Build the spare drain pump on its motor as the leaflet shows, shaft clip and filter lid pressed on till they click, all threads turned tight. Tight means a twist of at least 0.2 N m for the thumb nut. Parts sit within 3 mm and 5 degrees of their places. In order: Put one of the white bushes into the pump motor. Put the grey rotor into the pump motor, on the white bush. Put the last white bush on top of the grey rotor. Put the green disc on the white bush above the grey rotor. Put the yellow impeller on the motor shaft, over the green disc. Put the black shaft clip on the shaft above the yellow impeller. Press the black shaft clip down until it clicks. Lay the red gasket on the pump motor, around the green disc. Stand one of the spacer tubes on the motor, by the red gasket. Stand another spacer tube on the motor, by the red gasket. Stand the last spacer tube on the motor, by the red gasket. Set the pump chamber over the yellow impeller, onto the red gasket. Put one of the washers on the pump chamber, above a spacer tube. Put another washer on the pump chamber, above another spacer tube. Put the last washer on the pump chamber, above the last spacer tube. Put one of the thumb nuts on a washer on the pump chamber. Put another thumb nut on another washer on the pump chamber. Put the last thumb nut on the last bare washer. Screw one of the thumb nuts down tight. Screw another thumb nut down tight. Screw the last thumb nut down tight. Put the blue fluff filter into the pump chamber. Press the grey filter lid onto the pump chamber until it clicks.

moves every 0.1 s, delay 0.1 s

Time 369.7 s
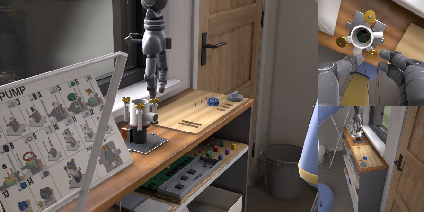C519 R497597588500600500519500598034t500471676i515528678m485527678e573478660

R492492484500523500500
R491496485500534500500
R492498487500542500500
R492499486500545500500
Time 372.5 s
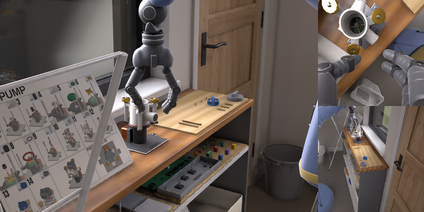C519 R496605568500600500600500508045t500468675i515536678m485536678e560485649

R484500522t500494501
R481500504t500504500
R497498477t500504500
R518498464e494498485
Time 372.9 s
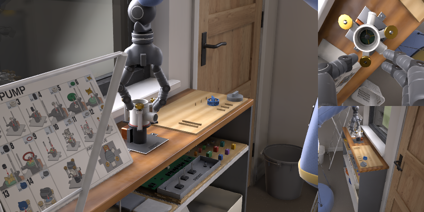C519 R489605573500600499600500507053t500461677i515536678m485536678e560486650

R528498481
R524499506
R505499515
R488500512
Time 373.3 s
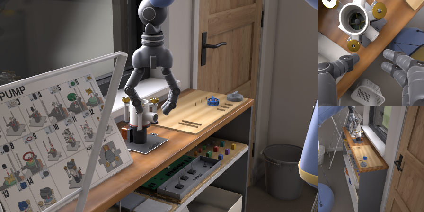C519 R497605566499600501600500507051t500463677i515536678m485536678e561485649

R486500516
R489499525t500494501
R483499522t500493501
R480500506
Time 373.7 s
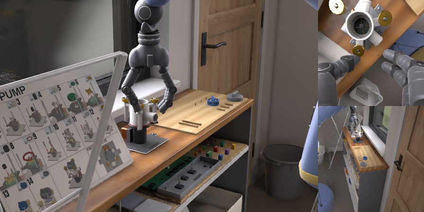C519 R493605570500600500600500510055t500459677i515536678m485536678e561486651

R497499478t500503499
R519498464t500502500e494497485
R528498481t500502500
R524499506
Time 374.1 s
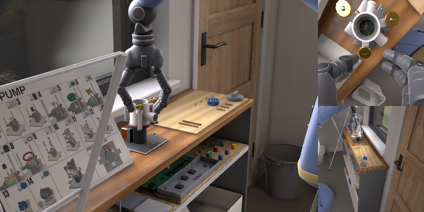C519 R492605566500600500600500507052t500461677i515536678m485536678e559486647

R505499515
R487500511
R486500516
R490499525t500494501
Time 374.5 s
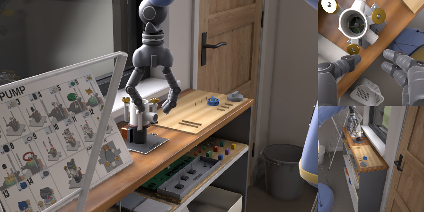C519 R496605568500600499600500508045t500468676i515536678m485536678e560486650

R484499522t500495501
R481500503t500505499
R497499477t500504499e490501481
R518498464e494498485
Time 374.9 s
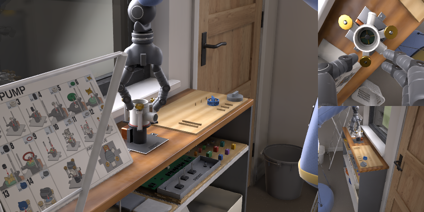C519 R489605573500600499600500507053t500461677i515536678m485536678e560487650

R528498482e503497503
R524499506
R505499515
R488500511
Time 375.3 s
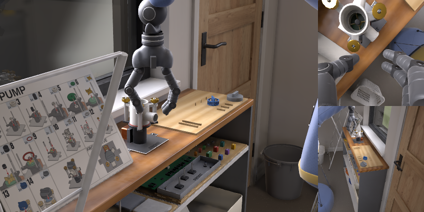C519 R497605566500600501600500506051t500463676i515536678m485536678e561485649

R486500516
R489499525t500494502
R483499522t500493502
R478500510
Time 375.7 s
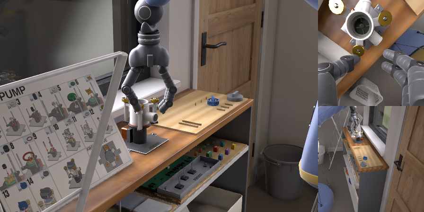C519 R493605570500600500600500510055t500459677i515536678m485536678e561486651

R484499496t500503499
Rt500502499
hold
Rt500501500
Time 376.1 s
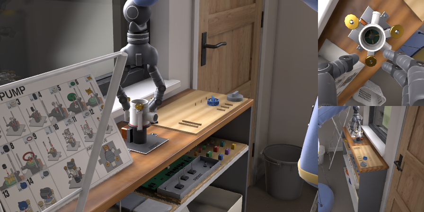C519 R487605573500600500600500507051t500462677i515536678m485536678e559487649

R502499497
R513500482
R524499469e498498492
R528499484e504496502
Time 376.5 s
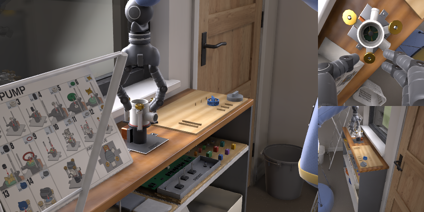C519 R489605569500600500600500506051t500463677i515536678m485536678e558487648

R524499506
R506499514
R488499511
R485500516
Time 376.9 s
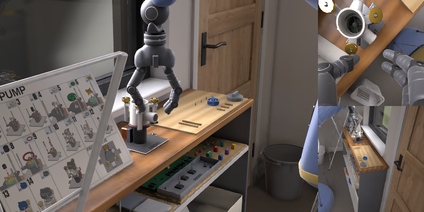C519 R497605568499600500600501507049t500464676i515536678m485536678e561485650

R489500525t500494501
R484500522t500495501
R482499503
R497498476t500504499
